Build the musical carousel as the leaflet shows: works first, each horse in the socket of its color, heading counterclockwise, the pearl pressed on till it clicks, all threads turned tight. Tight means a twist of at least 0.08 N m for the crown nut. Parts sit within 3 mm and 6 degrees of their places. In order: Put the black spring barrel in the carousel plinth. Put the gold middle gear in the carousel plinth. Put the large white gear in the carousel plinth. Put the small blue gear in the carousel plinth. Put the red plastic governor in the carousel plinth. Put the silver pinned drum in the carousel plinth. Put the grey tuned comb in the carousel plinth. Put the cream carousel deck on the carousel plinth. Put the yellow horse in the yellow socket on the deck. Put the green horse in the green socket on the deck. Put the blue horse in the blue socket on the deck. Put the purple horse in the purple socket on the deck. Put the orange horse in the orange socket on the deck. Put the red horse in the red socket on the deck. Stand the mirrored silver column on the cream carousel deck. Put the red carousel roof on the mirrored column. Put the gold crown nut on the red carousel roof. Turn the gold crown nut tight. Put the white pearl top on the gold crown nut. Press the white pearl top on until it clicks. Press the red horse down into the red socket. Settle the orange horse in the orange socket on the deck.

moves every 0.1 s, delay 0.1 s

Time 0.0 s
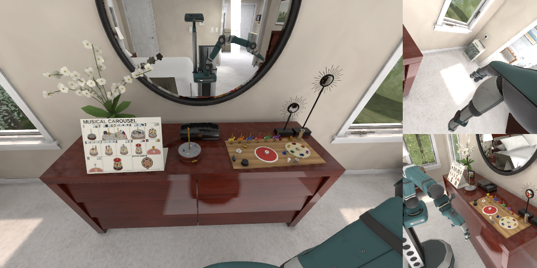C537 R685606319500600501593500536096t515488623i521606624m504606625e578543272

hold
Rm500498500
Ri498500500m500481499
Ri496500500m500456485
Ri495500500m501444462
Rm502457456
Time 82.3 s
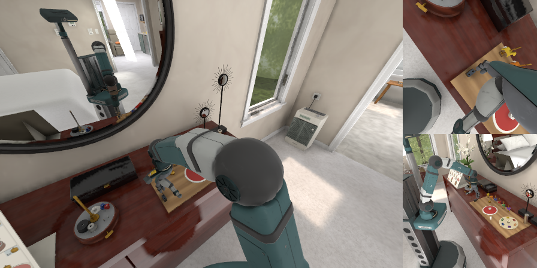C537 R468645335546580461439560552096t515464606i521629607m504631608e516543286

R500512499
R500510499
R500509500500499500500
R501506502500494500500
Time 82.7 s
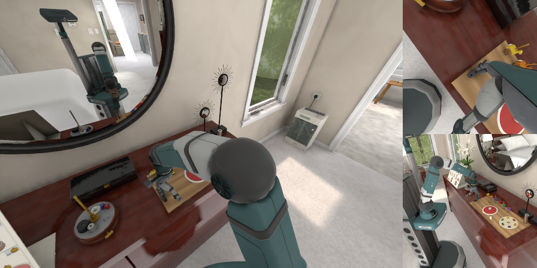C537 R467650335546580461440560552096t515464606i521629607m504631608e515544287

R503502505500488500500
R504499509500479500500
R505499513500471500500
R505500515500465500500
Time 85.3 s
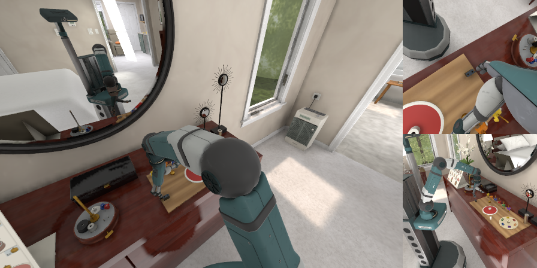C537 R465643355538580546449560438096t515464606i521629607m504631608e511547291

Rt500516514i495483514m501427491
Rt500519513i496481513m502426467
Rt499517509i497484508m502452460
Ri499491504
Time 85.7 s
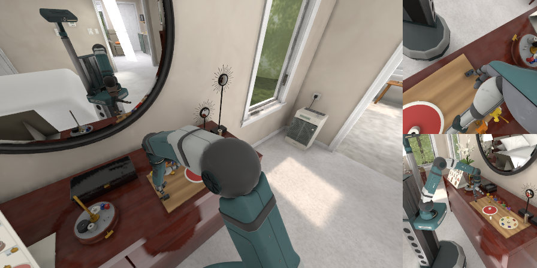C537 R465643355538580546449560438096t516478619i517615620m505561602e511547291

hold
Rm500499497
hold
hold
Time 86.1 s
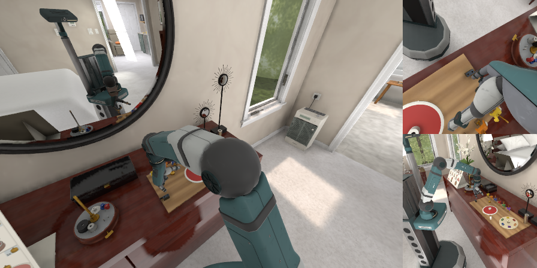C537 R465643355538580546449560438072t516488623i515606623m506544575e511547291

hold
hold
R499500499501505501500t500515502i500485502
R498501498503510503500t500518502i500483502
R497502497504517505500t500516501i500485501
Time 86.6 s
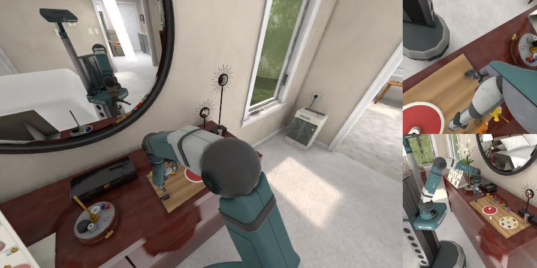C537 R465643355539580546448560439072t515488623i515606624m506544575e511547291

R497503496505523506500t500512500i500489500
R496503496505527508500t500512500i500489500
R496503495505528510500t500514500i500489500
R497503495504528511500t500512500i500489500
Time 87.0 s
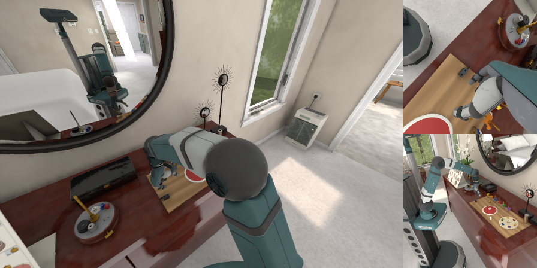C537 R463644353545581537426558466039t516510625i516584626m506544575e513545289

R497503495503529511500t500510500i500488500
R496503496502529512500t500507500i500495500
R496503496502528513500t500502500i500495500
R497503495502527514500
